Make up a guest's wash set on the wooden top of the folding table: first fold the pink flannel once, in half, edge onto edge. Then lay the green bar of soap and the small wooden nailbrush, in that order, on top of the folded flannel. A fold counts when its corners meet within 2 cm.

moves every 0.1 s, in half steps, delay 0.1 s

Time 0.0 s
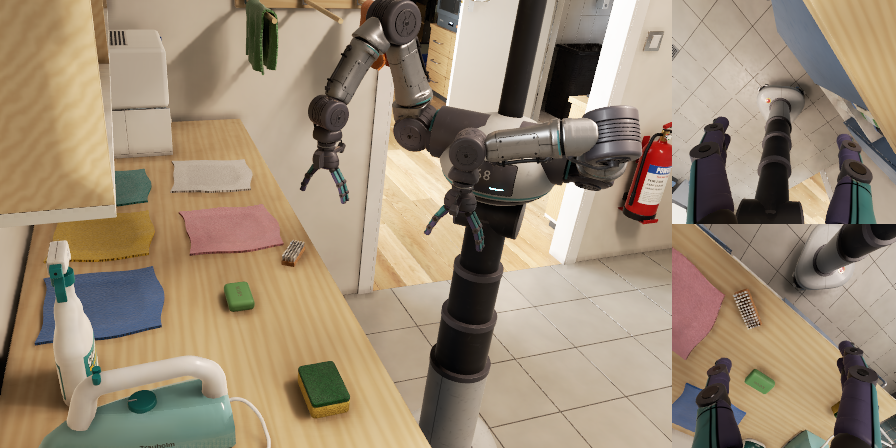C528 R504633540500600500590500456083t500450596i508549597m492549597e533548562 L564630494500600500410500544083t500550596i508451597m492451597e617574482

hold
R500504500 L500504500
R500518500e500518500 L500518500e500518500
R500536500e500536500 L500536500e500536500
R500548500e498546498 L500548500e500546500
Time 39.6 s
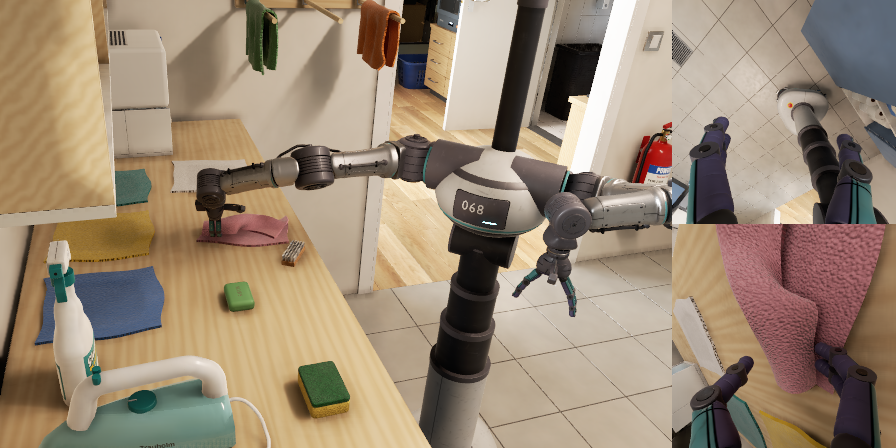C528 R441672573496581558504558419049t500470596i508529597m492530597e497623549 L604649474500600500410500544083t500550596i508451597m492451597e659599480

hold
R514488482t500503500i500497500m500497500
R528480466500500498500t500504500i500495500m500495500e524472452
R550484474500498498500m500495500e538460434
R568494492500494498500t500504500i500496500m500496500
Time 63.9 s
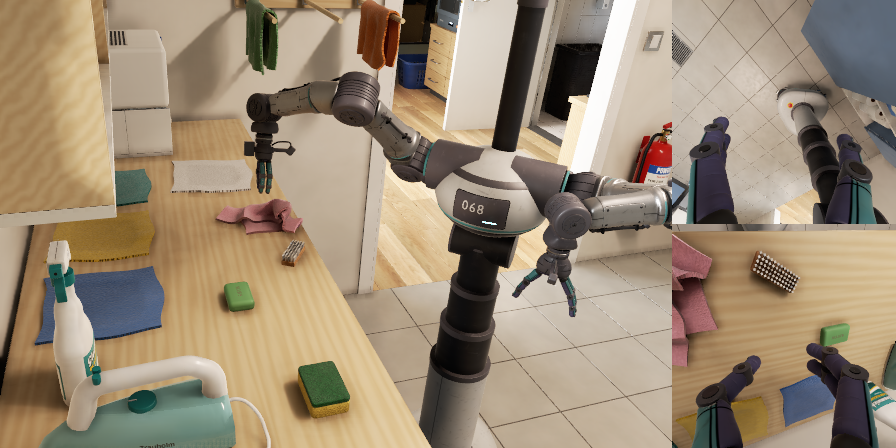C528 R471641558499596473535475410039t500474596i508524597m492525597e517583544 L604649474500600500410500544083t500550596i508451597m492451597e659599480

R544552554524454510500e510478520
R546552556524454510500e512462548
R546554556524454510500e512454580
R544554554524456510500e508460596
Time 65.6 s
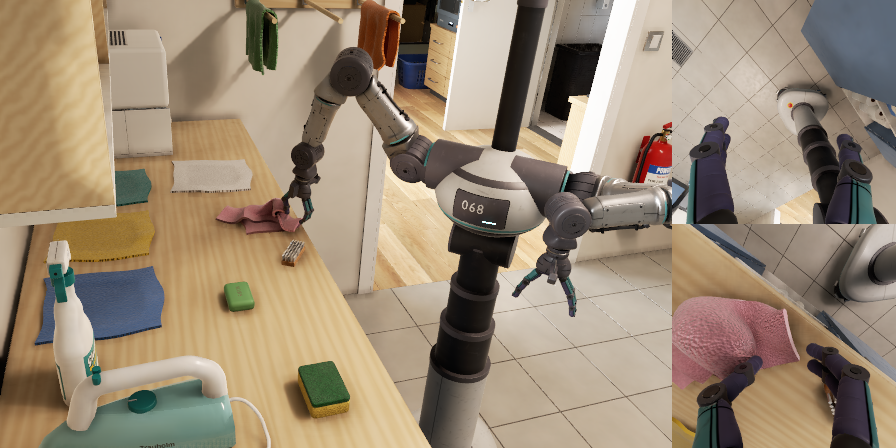C528 R487670584485598509584518449032t500479595i508521596m492522596e515577571 L604649474500600500410500544083t500550596i508451597m492451597e659599480

R496526504t500497501i500502501m500501501
R498526502i500501500
R500524500
R500514498
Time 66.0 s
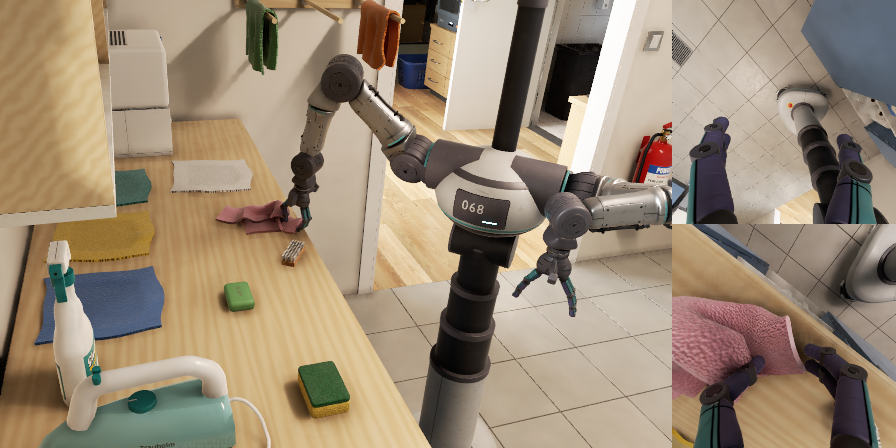C528 R486676584483598510584520449033t500478596i508522597m492522597e510581573 L604649474500600500410500544083t500550596i508451597m492451597e659599480

R500504500
Rt500499500
hold
hold
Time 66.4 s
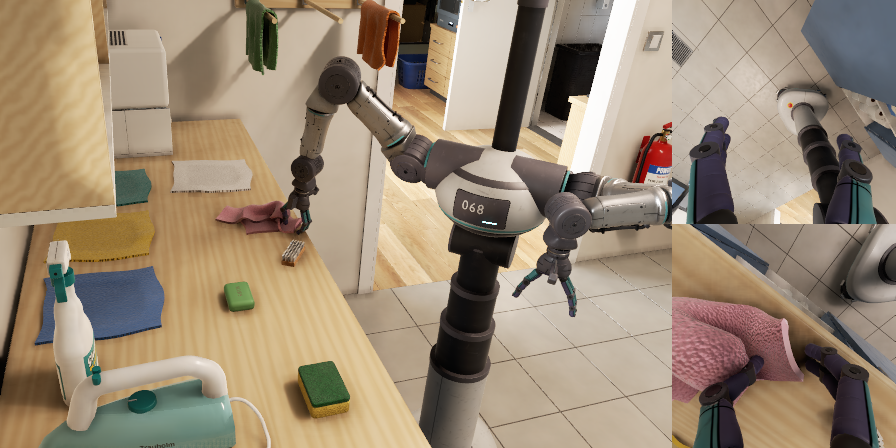C528 R486677584483598510584520449034t500478596i508522597m492522597e509582573 L604649474500600500410500544083t500550596i508451597m492451597e659599480

Rt500499500
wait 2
Rt500502500i500498500m500497499
Rt500505500i500495500m500494499
hold
Rt500505500i500495500m500495500
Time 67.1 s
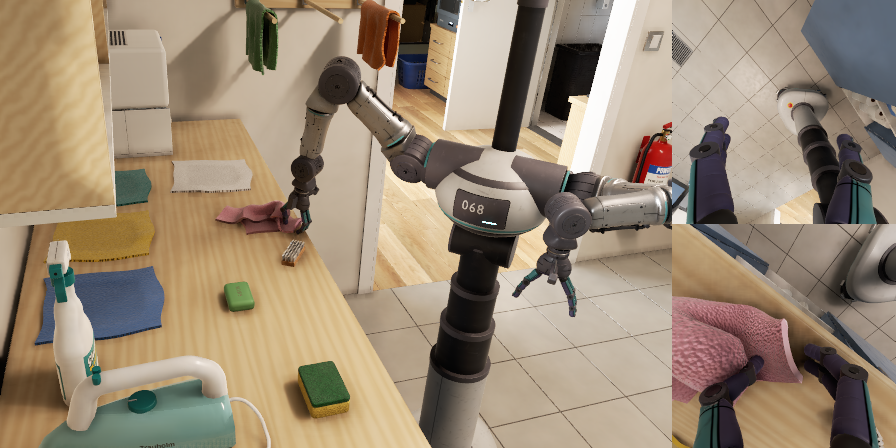C528 R486677584483598510584520449031t500479596i508521597m492520597e509582573 L604649474500600500410500544083t500550596i508451597m492451597e659599480

Rt500505500i500495500m500496500
Rt500505500i500495500m500496500
Rt500505500i500495500m500496500
Rt500505500i500495500m500496500
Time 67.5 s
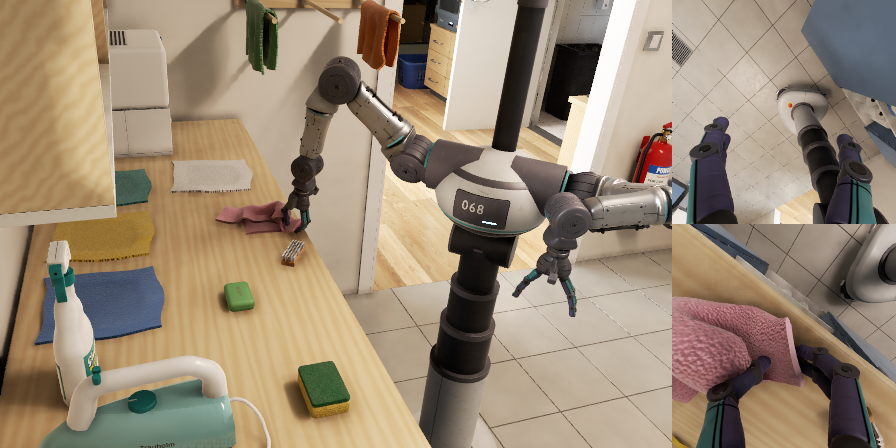C528 R486677584483598510584520449020t500484596i508515597m492515596e509582573 L604649474500600500410500544083t500550596i508451597m492451597e659599480

Rt500505500i500495500m500496500
Rt500505500i500495500m500496500
Rt500505500i500495500m500496500
Rt500503499i500498500
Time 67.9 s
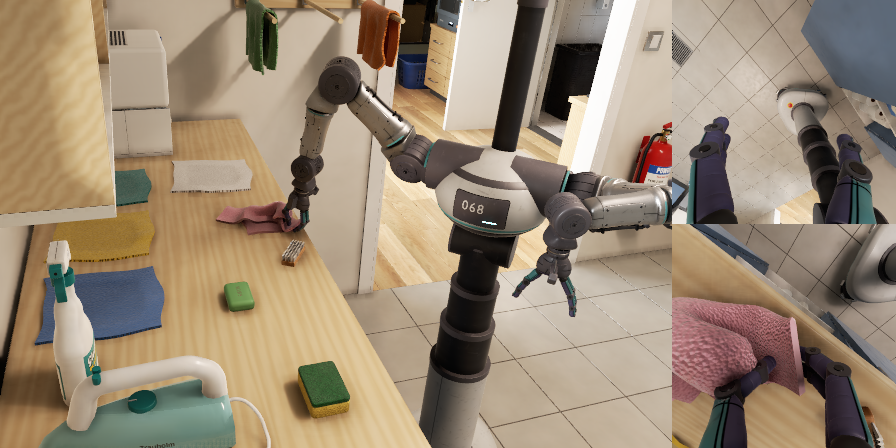C528 R486677584483598510584520449010t500489596i508510597m492511597e509582573 L604649474500600500410500544083t500550596i508451597m492451597e659599480

Rt500516492i500489495m500489495
Rt500526481i500480488m500480489
Rt500526479i500479486m500479487
Rt500522483i500482489m500482490
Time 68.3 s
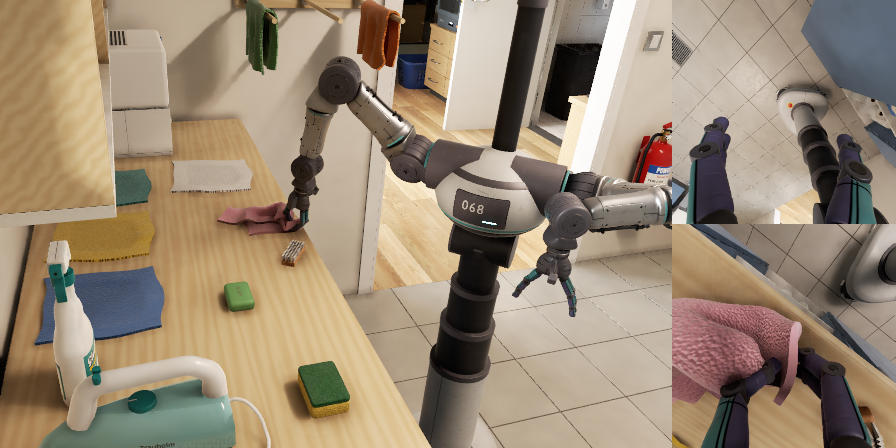C528 R486677584483598510584520449000t500495595i508505595m492506595e509582573 L604649474500600500410500544083t500550596i508451597m492451597e659599480

Rt500520485i500484491m500483491
Rt500519486m500484491
Rt500519487i500485492m500484492
R496494500498502500500m500485492
R484474502496506502500t500518487
R470450504494512504500t500518488
R462434504492516506500i500486493m500486493e536468504
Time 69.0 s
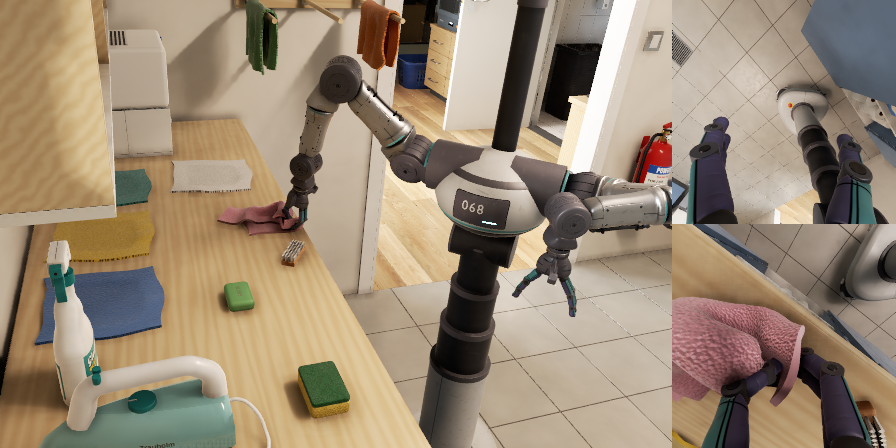C528 R484675584482598509583520447000t500496594i508504595m492506595e510581573 L604649474500600500410500544083t500550596i508451597m492451597e659599480

R458428504490516506500e536470506
R458426506492512506500t500517489i500487493
R458424504492508506500
R458420504494504506500m500487493
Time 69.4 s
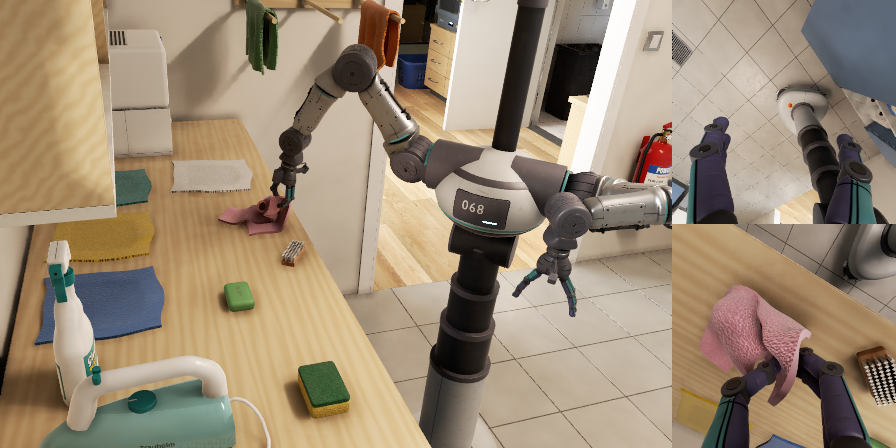C528 R476661585479598505576520438000t500496594i508504595m492506595e518575573 L604649474500600500410500544083t500550596i508451597m492451597e659599480

R460418504496502504500t500516490i500488494m500487494e520486490
R460416502496500504500e516490490
R462416502496498504500e514492496
R470414502496498506500m500488494e516492498
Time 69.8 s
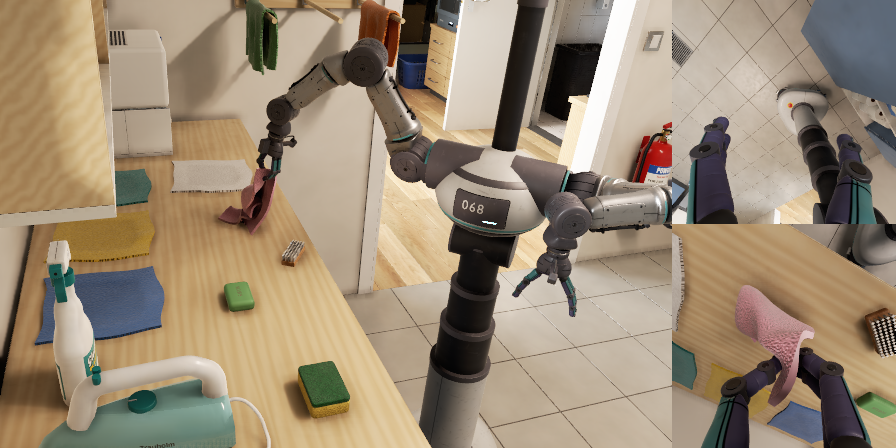C528 R467643586476597502574520436000t500496594i508504595m492506596e522571572 L604649474500600500410500544083t500550596i508451597m492451597e659599480

R480412500496500510500t500515491i500489494e520488494
R488410498496500516500e528486488
R498408496498498518500e536484484
R512412492498498522500e548482478
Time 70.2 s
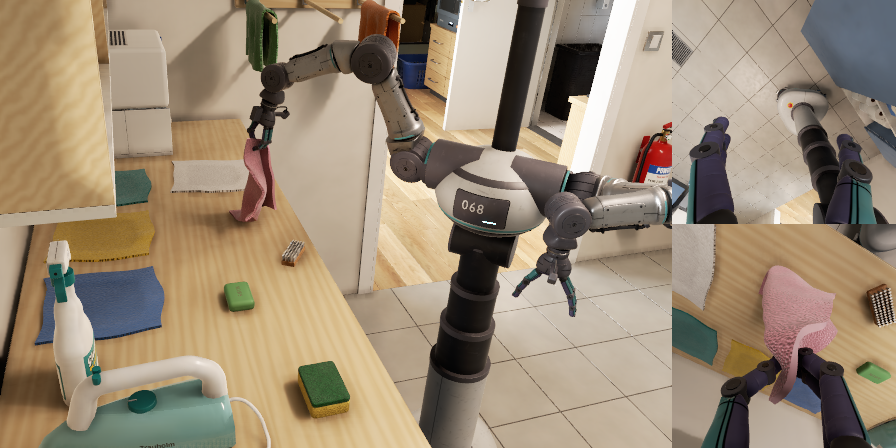C528 R462625586469595499573523436000t500495595i508504595m492506596e527569571 L604649474500600500410500544083t500550596i508451597m492451597e659599480

R526422488498498522500m500489495e556480472
R540442484i500489495e556484472
R550462480500500504500e554488472
R554480480e556492472
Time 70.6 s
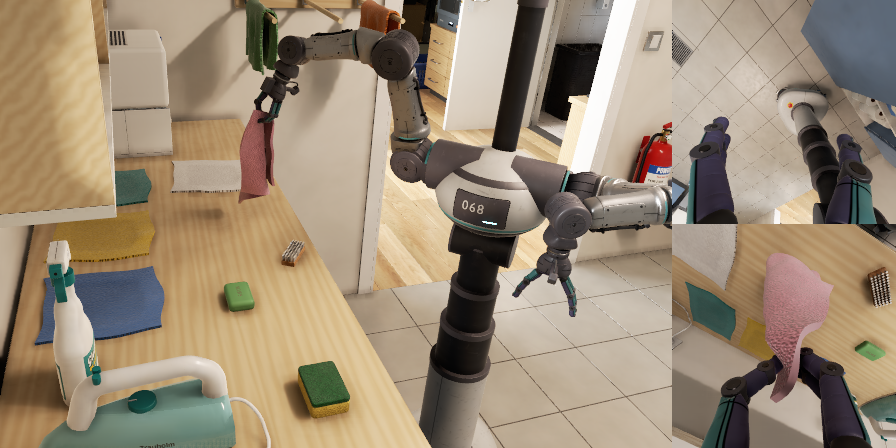C528 R467608583456590498570532436000t500495595i508504595m492506596e538565565 L604649474500600500410500544083t500550596i508451597m492451597e659599480

R558490480t500514492e556496472
R560494478i500490495e558500472
R560496478t500513492m500490495e558502472
R558496480t500513493i500491496m500490496e556506474
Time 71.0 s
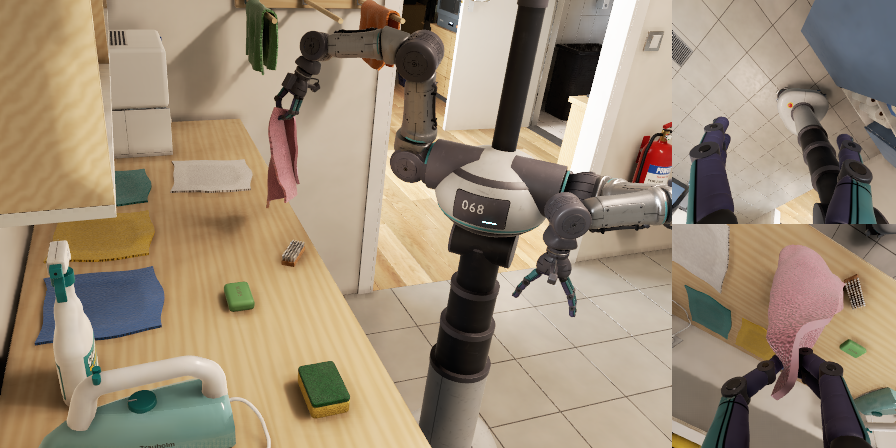C528 R479605579456590498570533436000t500495595i508504596m492506596e550564559 L604649474500600500410500544083t500550596i508451597m492451597e659599480

R550498482t500512493e550508478
R530498490m500491496
Rt500511494i500492496
Rm500492497
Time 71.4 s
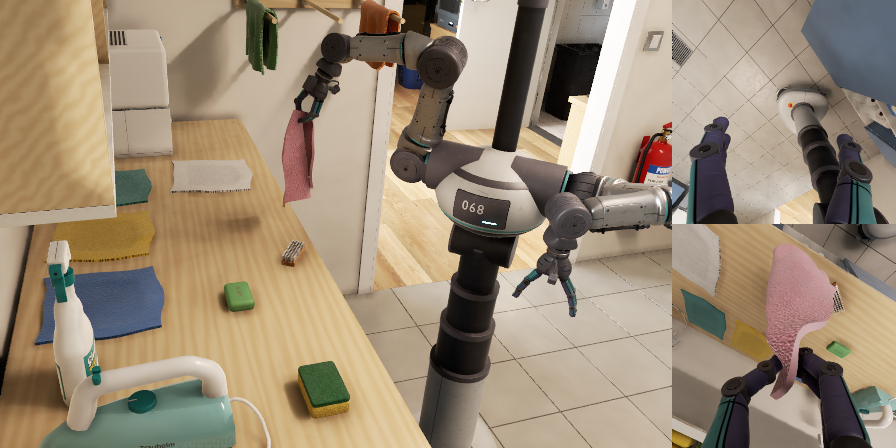C528 R489605575456590498570533436000t500495595i508504596m492506596e559566555 L604649474500600500410500544083t500550596i508451597m492451597e659599480

Rt500510495i500493497m500493497
R500500500t500509495i500494497
Rt500509496
Rt500508496m500494498
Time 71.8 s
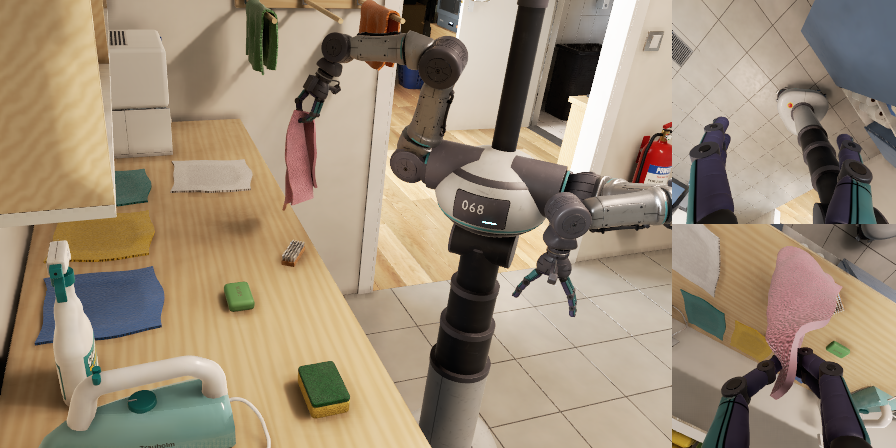C528 R489605575456590498570532436000t500495595i508504596m492506596e559566555 L604649474500600500410500544083t500550596i508451597m492451597e659599480

Ri500495498
Rt500507497m500495498
Rt500506497i500496498
Rm500496498
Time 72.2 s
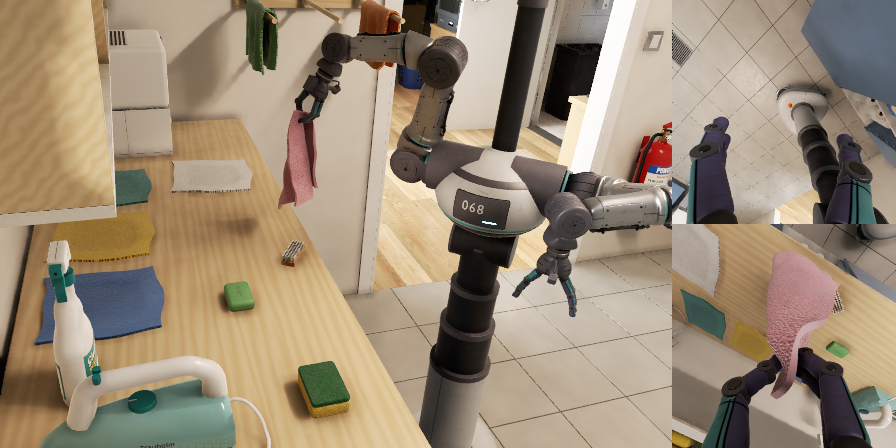C528 R489605575456590498570533436000t500495595i508505596m492506596e559566555 L604649474500600500410500544083t500550596i508451597m492451597e659599480

Rt500505498i500497499m500497499
Rt500504498
hold
Rm500497499
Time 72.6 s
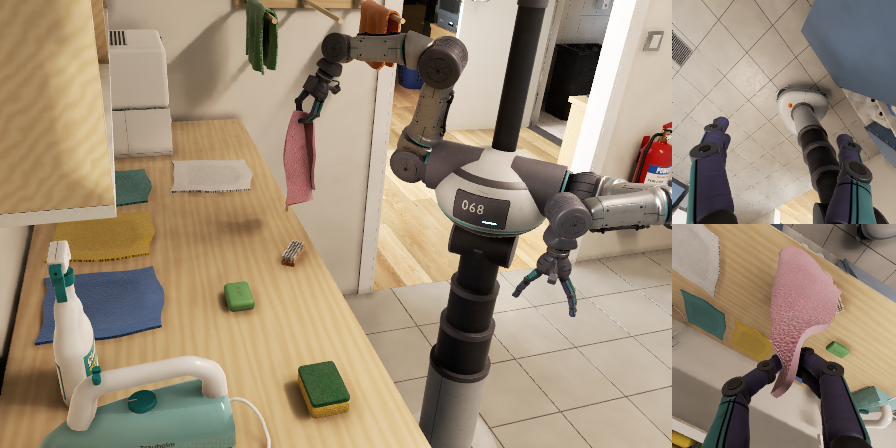C528 R489605575456590498570532436000t500495595i508506596m492507596e559566555 L604649474500600500410500544083t500550596i508451597m492451597e659599480

Rt500503499i500497499m500498499
hold
Ri500498499
Rt500502499m500498500
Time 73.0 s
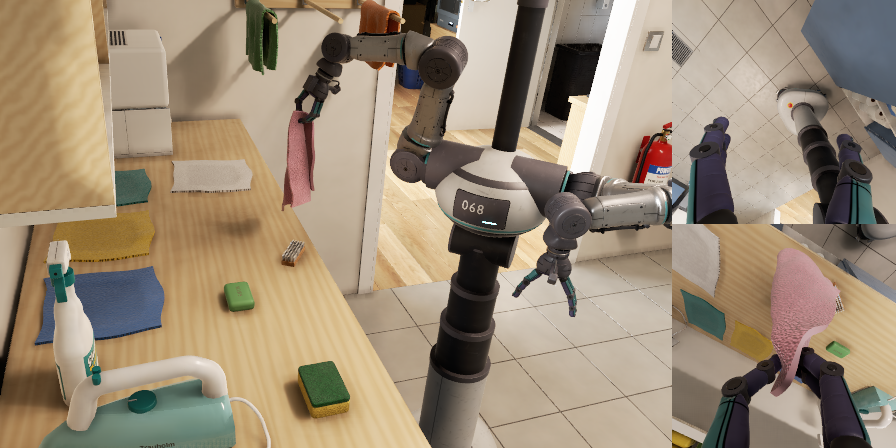C528 R489605575456590498570532436000t500495595i508506597m492507596e559566555 L604649474500600500410500544083t500550596i508451597m492451597e659599480

Ri500498499m500499500
Rt500501500
Ri500499500
Rt500501500
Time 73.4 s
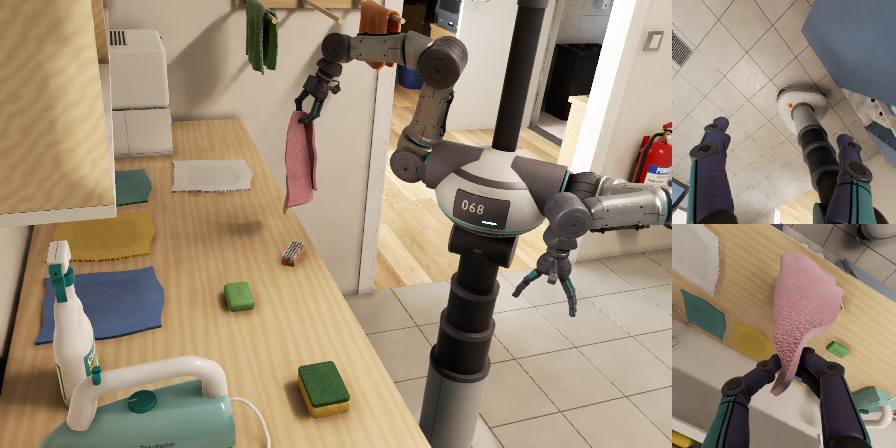C528 R489605575456590498570533436001t500495596i508506597m492507596e559566555 L604649474500600500410500544083t500550596i508451597m492451597e659599480

hold
hold
hold
hold
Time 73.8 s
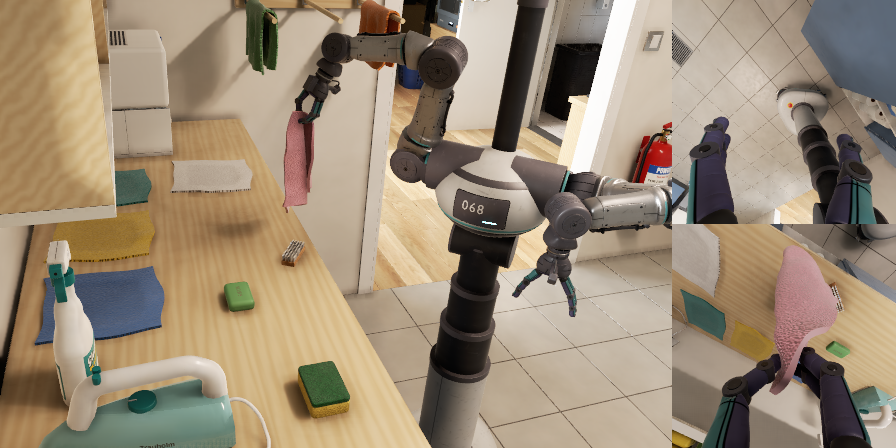C528 R489605575456590498570533436001t500494596i508507597m492507597e559566555 L604649474500600500410500544083t500550596i508451597m492451597e659599480

hold
hold
hold
hold
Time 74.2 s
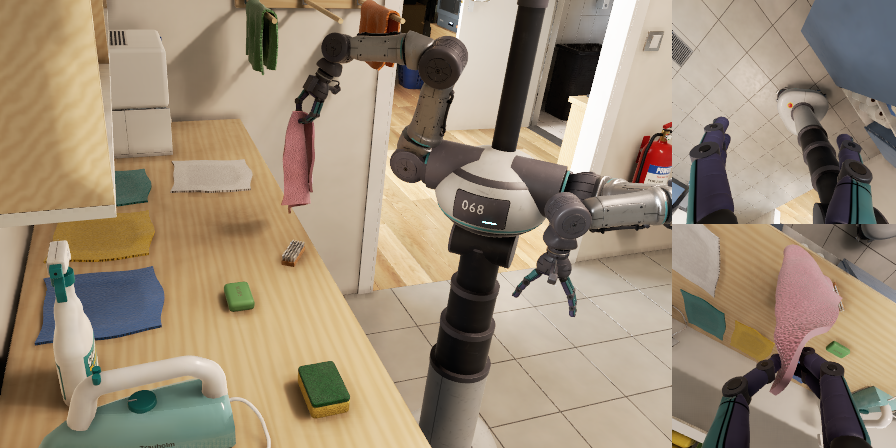C528 R489605575456590498570533436001t500494596i508507597m492507597e559566555 L604649474500600500410500544083t500550596i508451597m492451597e659599480

hold
hold
hold
hold
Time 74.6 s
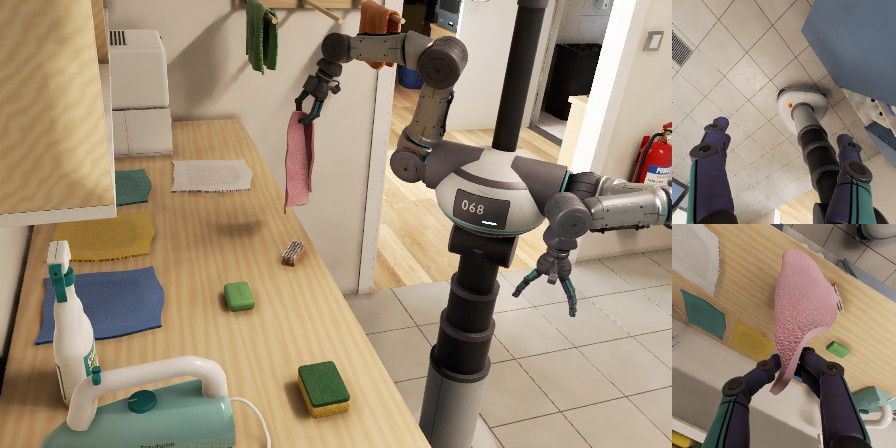C528 R489605575456590498570533436001t500494596i508507597m492507597e559566555 L604649474500600500410500544083t500550596i508451597m492451597e659599480

hold
hold
hold
hold
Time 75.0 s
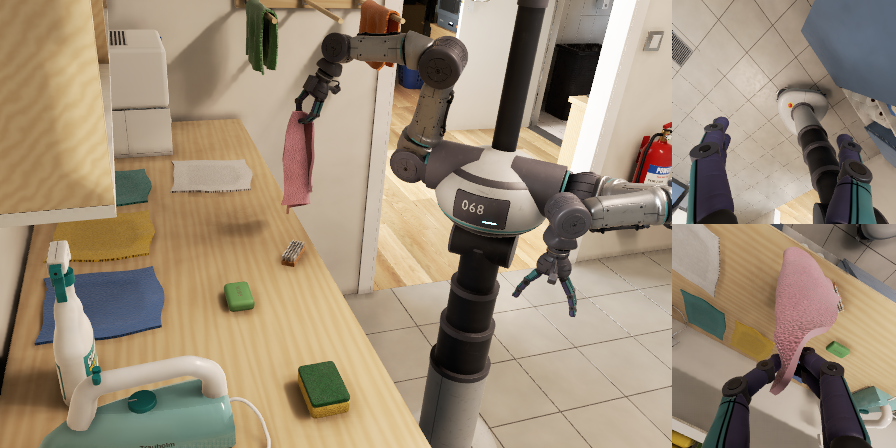C528 R489605575456590498570533436001t500494596i508507597m492507597e559566555 L604649474500600500410500544083t500550596i508451597m492451597e659599480

hold
hold
hold
hold
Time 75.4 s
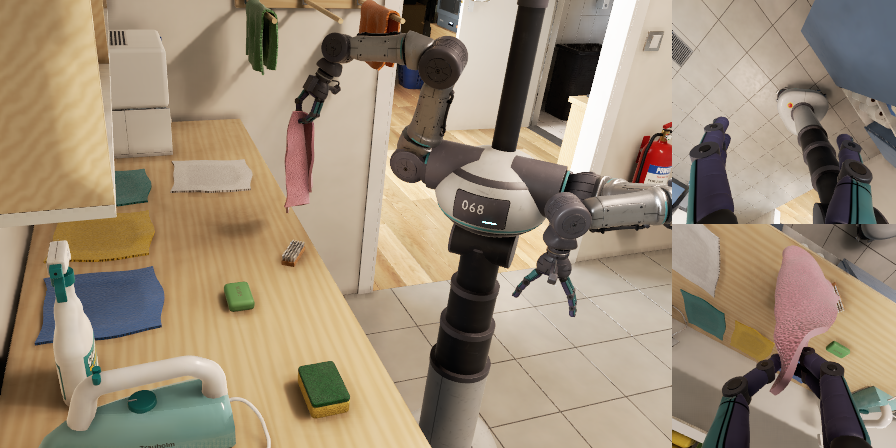C528 R489605575456590498570533436001t500494596i508507597m492507597e559566555 L604649474500600500410500544083t500550596i508451597m492451597e659599480

hold
hold
hold
hold
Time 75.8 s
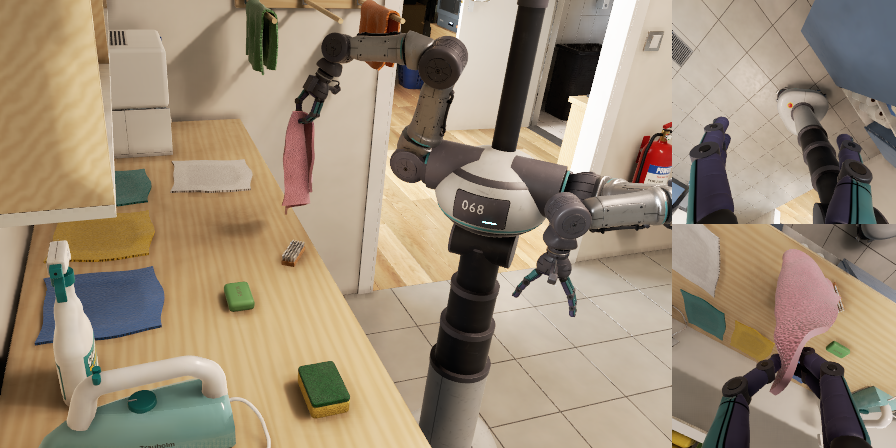C528 R489605575456590498570533436001t500494596i508507597m492507597e559566555 L604649474500600500410500544083t500550596i508451597m492451597e659599480

hold
hold
hold
hold
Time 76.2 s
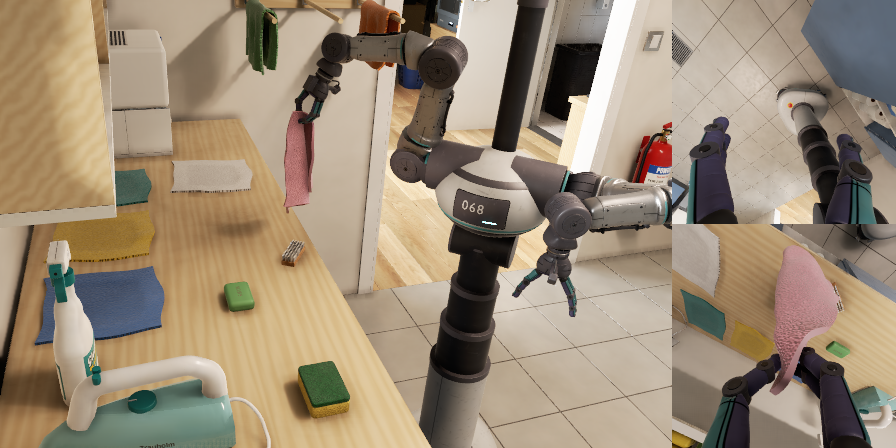C528 R489605575456590498570533436001t500494596i508507597m492507597e559566555 L604649474500600500410500544083t500550596i508451597m492451597e659599480

hold
hold
hold
hold
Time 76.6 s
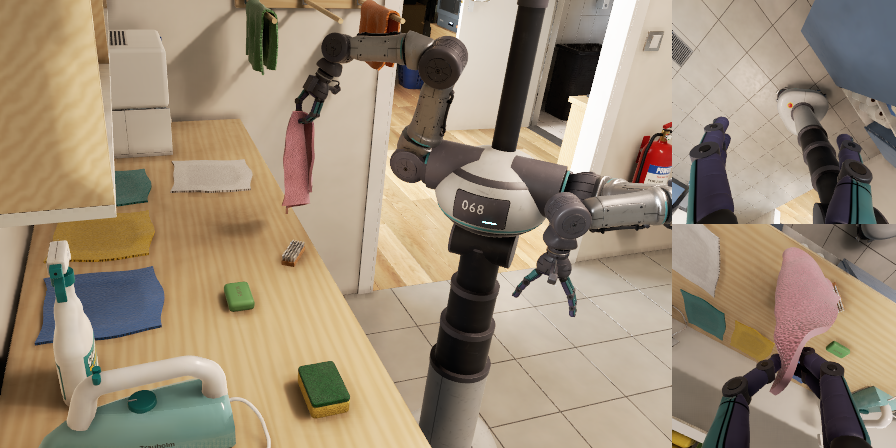C528 R489605575456590498570533436001t500494596i508507597m492507597e559566555 L604649474500600500410500544083t500550596i508451597m492451597e659599480

hold
hold
hold
hold
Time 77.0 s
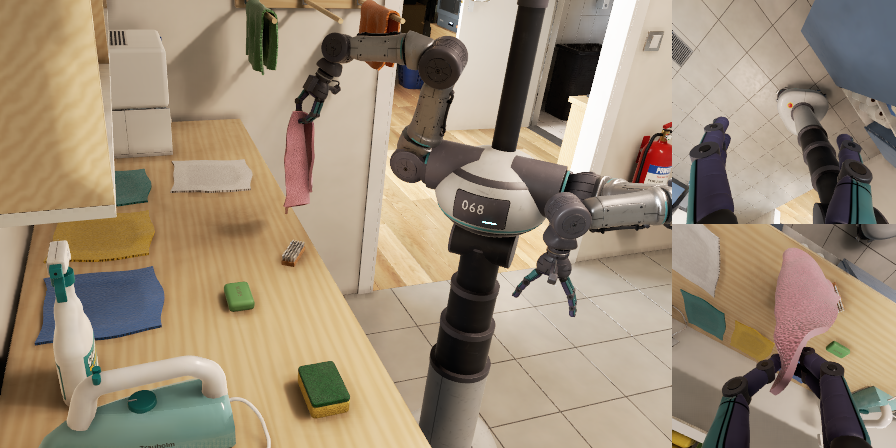C528 R489605575456590498570533436001t500494596i508507597m492507597e559566555 L604649474500600500410500544083t500550596i508451597m492451597e659599480

hold
hold
hold
hold
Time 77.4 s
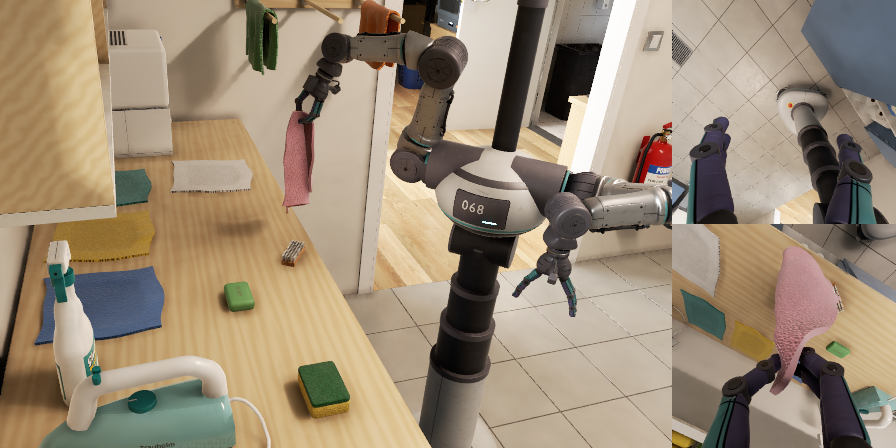C528 R489605575456590498570533436001t500494596i508507597m492507597e559566555 L604649474500600500410500544083t500550596i508451597m492451597e659599480

hold
R482496484498490498500 Lt500496500i500504500m500504500
R462492466498480494500 L498498502t500493500i500507500m500507500
R448492454496472490500 L490498504498506506500t500490500i500510500m500510500
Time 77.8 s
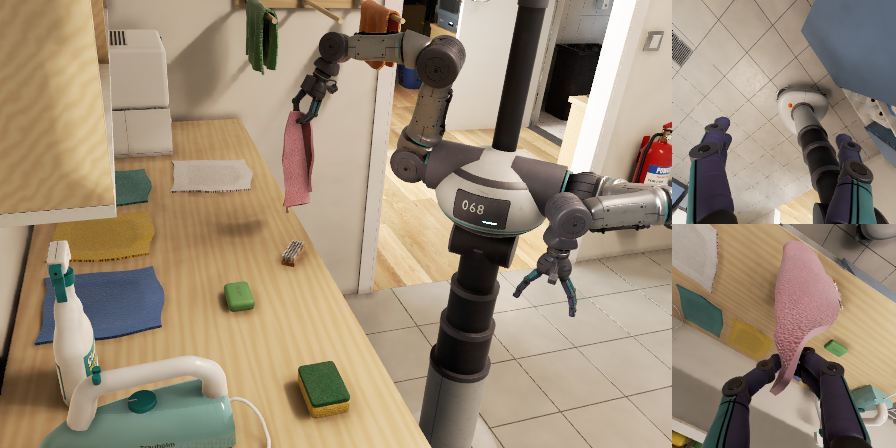C528 R486604573457590495573531439001t500494596i508507597m492507597e558565556 L604649474500600500410500544083t500548596i508453597m492453597e659599480

R442490448494468490500 L482498506494510512500t500490500i500510500m500510500
R446490442494464490500e436502508 L474496508492516520500t500491500i500511500m500511500
R454490438496464490500 L466496510490520524500t500492500i500504500m500504500
R468492444504466488500 L460496512490522528500t500494500i500504500m500504500
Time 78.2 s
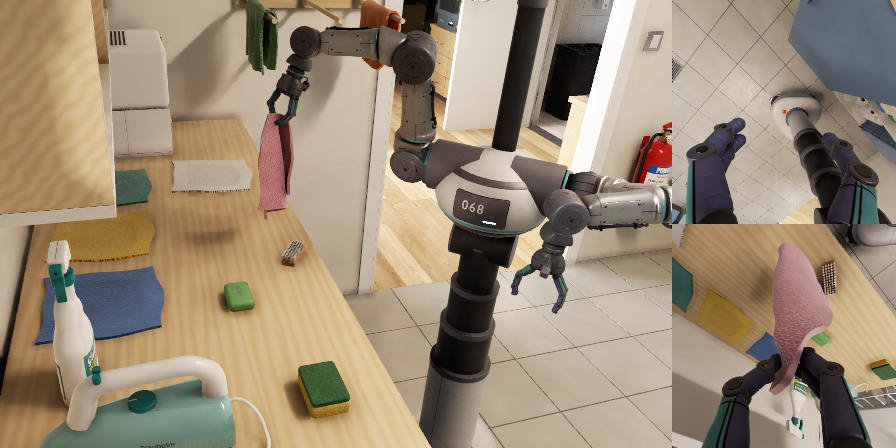C528 R476603563466593484586524455001t500494596i508507597m492507597e546565559 L601649475492600497414494551063t500538596i508464597m492464597e659599480

R482494456512466490500 L460496512490524528500t500497500i500500499m500500499
R490496460514466490500 L460494512488524528500t500495501i500509500m500509500
R494496460516466490500 L460494512488524528500t500504500i500501500m500501500
R496498460516466490500 L460496512490524528500t500501499i500502500m500502500
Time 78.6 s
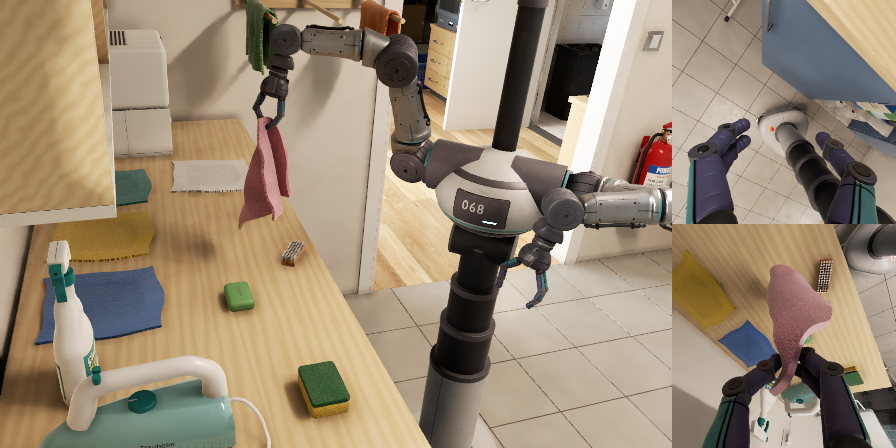C528 R471601551479596484597518483001t500494596i508507597m492507597e536567558 L591648478468594492428482567050t500531597i508469597m492469597e659600480

R500498458516466490500 L460496512490524530500t500498499i500503500m500503500
R504496458516466490500 L460496512488524530500t500481497i500515498m500515498
R504498458516466490500 L460496512488524528500t500499500i500499500m500499500
R504498458514466492500 L460496512490524528500t500503500i500496500m500496500
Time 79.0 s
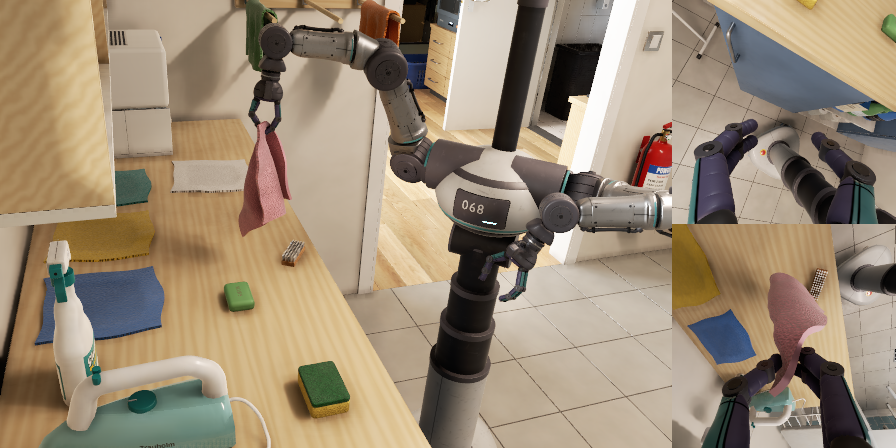C528 R472601542490599492599511510001t500494596i508507597m492507597e530569558 L582647480448585492446474580036t500524596i508477596m492477596e659602479

R506498458514466492500 L460496512490524528500
R510498456510464494500 L460496512488524528500
R512498456504462498500 L460496512488522528500t500501500
R514498456502462500500 L460496512490522528500
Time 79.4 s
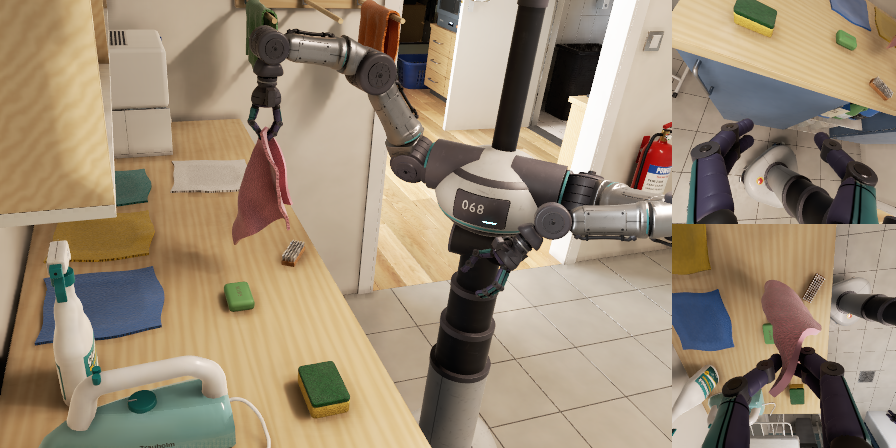C528 R473601533496600499593504536001t500494596i508507597m492507597e523572558 L573646483430572497467472590049t500531596i508470597m492470597e657605477

R516500458502462500500 L458496510490524528500
R518500458502462498500 L458498510488524528500
R520500458502460498500e466526504 L460498510488524528500
R522500458500460500500e466528500 L460496512490524528500
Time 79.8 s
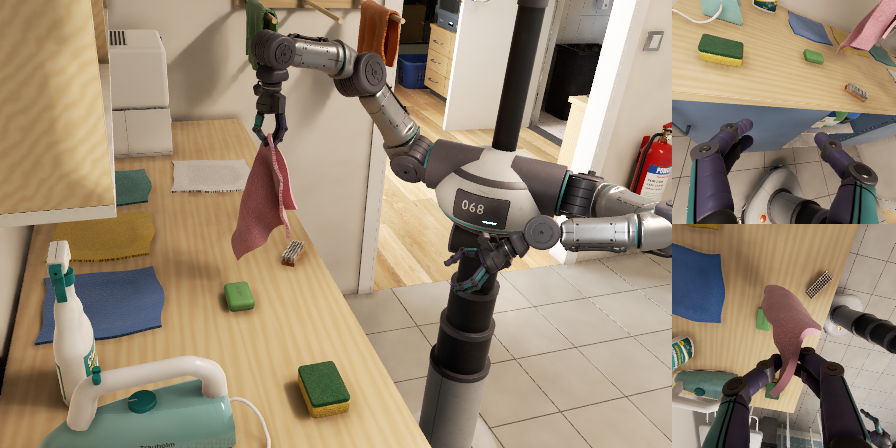C528 R477601524497600499580503560001t500494596i508507597m492507597e519575559 L564645486417556505489475596050t500531596i508470597m492470597e653609474

R524498460500462500500e472526494 L458496512490524530500
R530498462500472504500e490510494 L458496510490524530500
R536498460498484510500e506494500 L460496510488524528500
R546498460494496514500e518482506 L460496510488522528500
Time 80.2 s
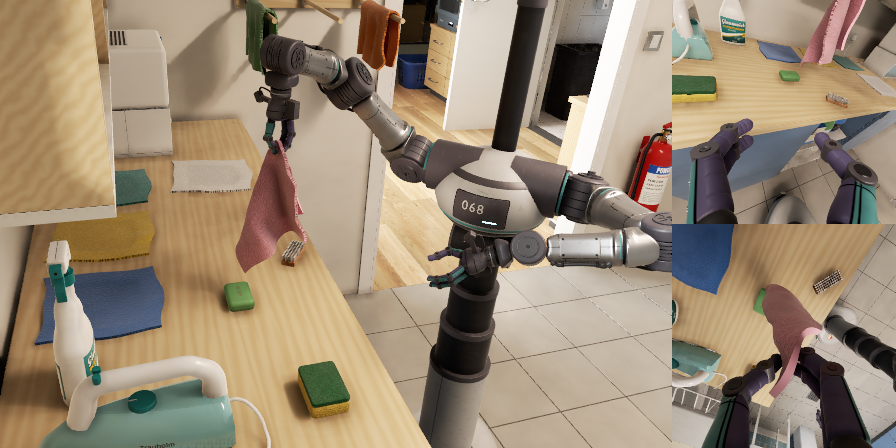C528 R482601516495600499564504577001t500494596i508507597m492507597e513580558 L555644488409538517511482598050t500531596i508470597m492470597e648614472

R554498458492504518500 L460496510490522528500
R558500460490506520500 L460498510490522526500
R560500462490508520500 L462496510490520524500
R556500466492508518500 L472498508492516520500
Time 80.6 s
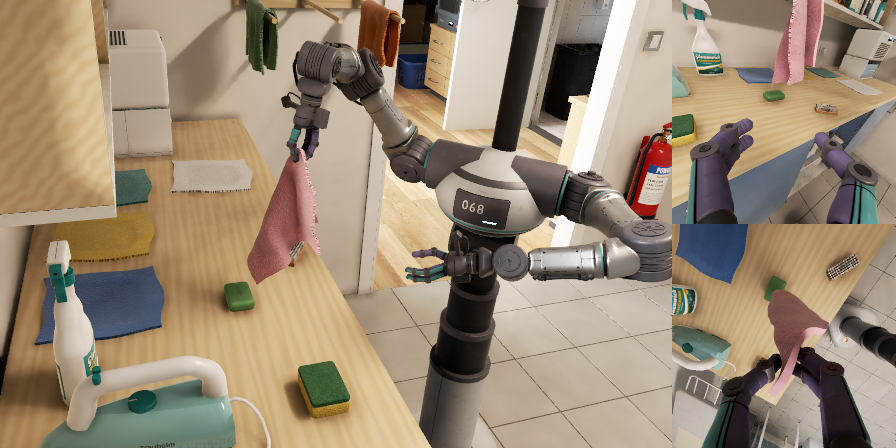C528 R491601508483598494563515576001t500494596i508507597m492506596e518575560 L547643490407524528527492596050t500531596i508470597m492470597e640618470

R550500470494506516500 L482498506494512514500
R530500482496504510500 L490498502498506508500
R510498494
L500500500500500500500
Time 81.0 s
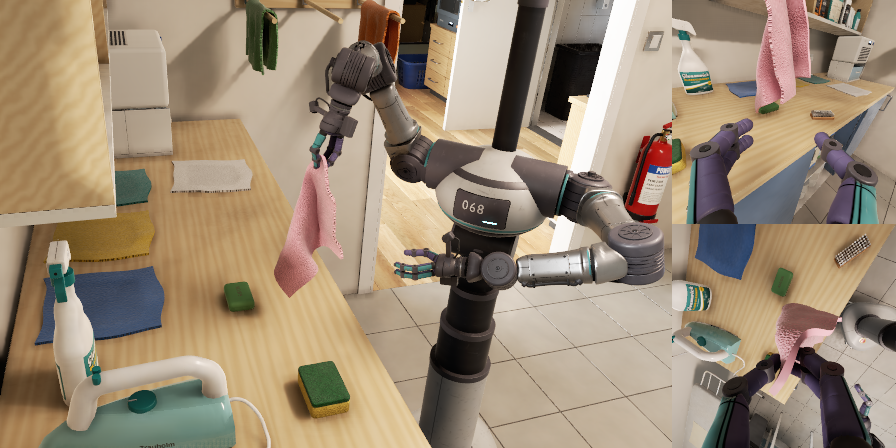C528 R501601502472595491565526572001t500494596i508507597m492506596e524572559 L542643492408515536536500593050t500531596i508470597m492470597e635620470

R500500500
hold
hold
hold
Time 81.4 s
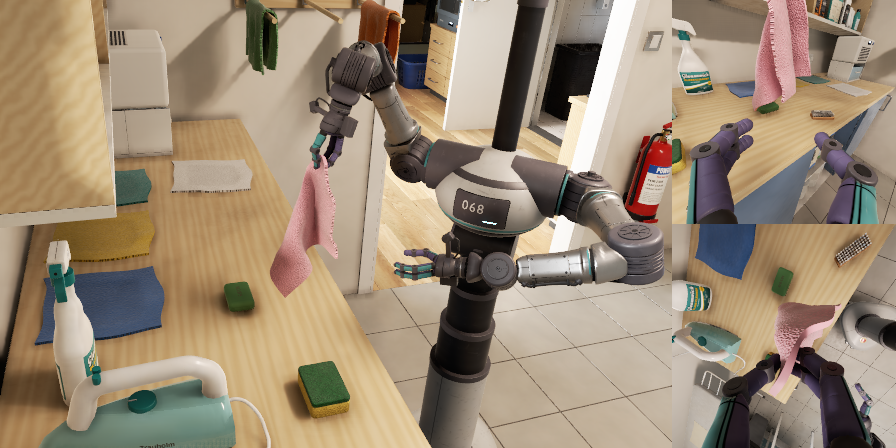C528 R501601502472595490565526572001t500494596i508507597m492506596e524572559 L542643492408515536536500593050t500531596i508470597m492470597e635620470

hold
hold
hold
hold
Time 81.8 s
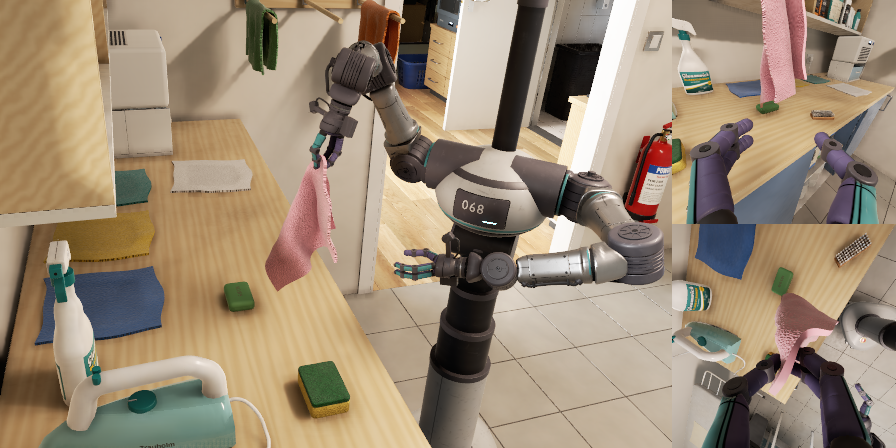C528 R501601502472596490565526572001t500494596i508507597m492506596e524572559 L542643492408515536536500593050t500531596i508470597m492470597e635620470

hold
hold
hold
hold
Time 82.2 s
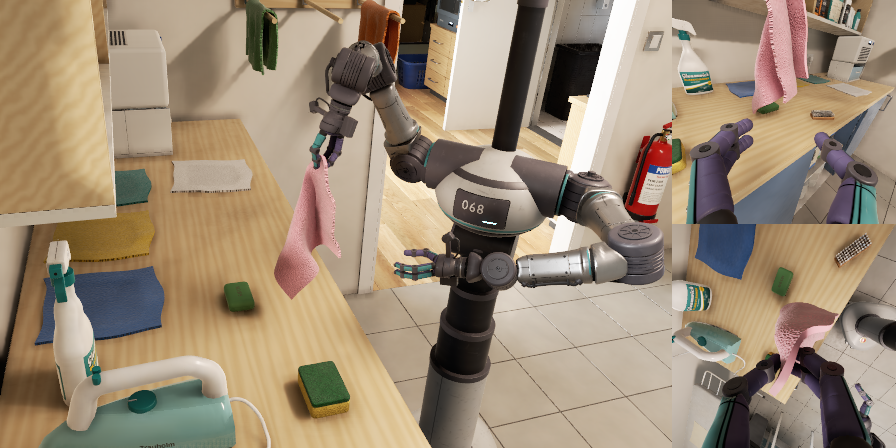C528 R501601502472596490565526572001t500494596i508507597m492506596e524572559 L542643492408515536536500593050t500531596i508470597m492470597e635620470

hold
hold
hold
hold
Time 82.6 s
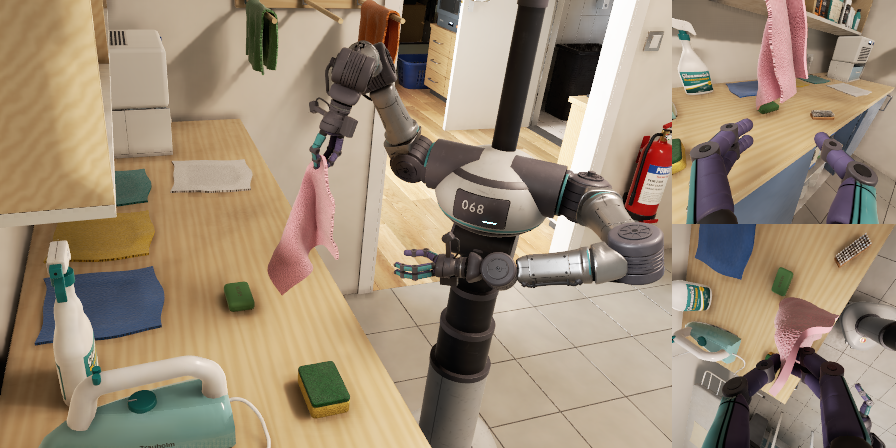C528 R501601502472596490565526572001t500494596i508507597m492506596e524572559 L542643492408515536536500593050t500531596i508470597m492470597e635620470

hold
hold
hold
hold
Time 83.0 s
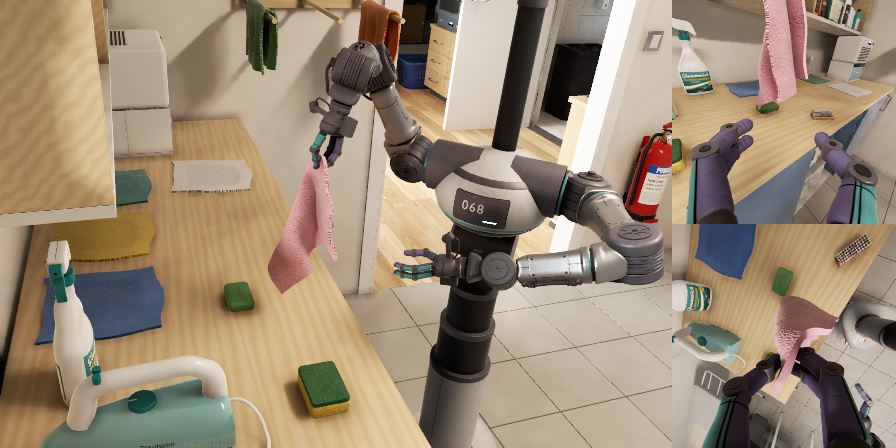C528 R501601502472596490565526572001t500494596i508507597m492506596e524572559 L542643492408515536536500593050t500531596i508470597m492470597e635620470

hold
hold
hold
hold
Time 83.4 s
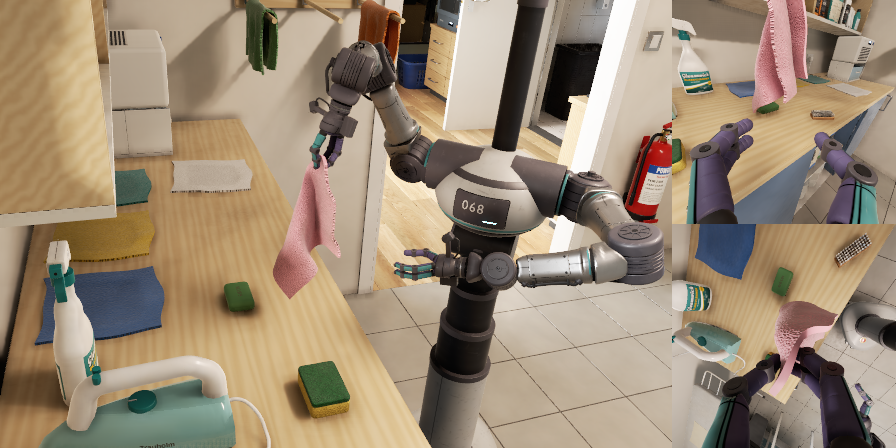C528 R501601502472596490565526572001t500494596i508507597m492506596e524572559 L542643492408515536536500593050t500531596i508470597m492470597e635620470

hold
hold
hold
hold
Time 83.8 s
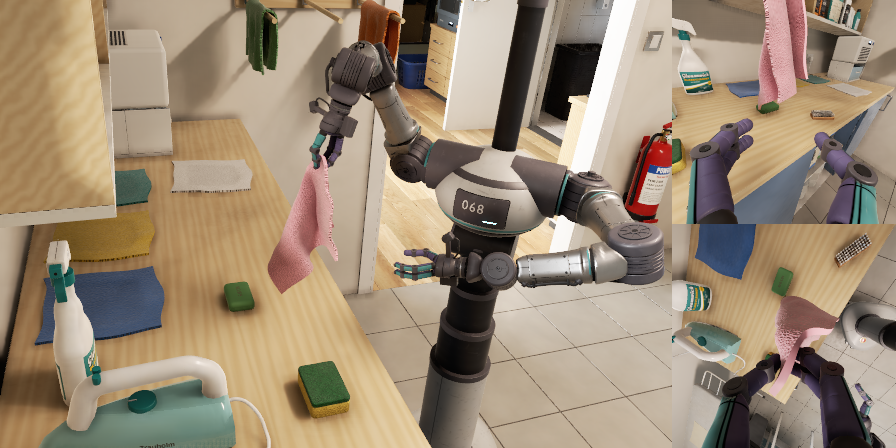C528 R501601502472596490565526572001t500494596i508507597m492506596e524572559 L542643492408515536536500593050t500531596i508470597m492470597e635620470

hold
hold
hold
hold
